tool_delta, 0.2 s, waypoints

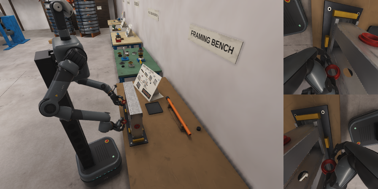R -174 851 840, 51 5 86, -9 100 0, 23, tips 17 19 108, 26 73 109, 6 44 67, -13 42 60. L -195 828 1065, 83 -5 -56, 2 -99 11, 24, tips 17 -19 108, 26 -73 109, 6 -45 66, -13 -42 60. Base. Camera 984, -2 57 82, 100 3 0

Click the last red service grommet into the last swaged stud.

R509480520510500503485t501503499i500496498m500500500r500500500 L500500500500500500485t501496499i499505498m500500499r500500500
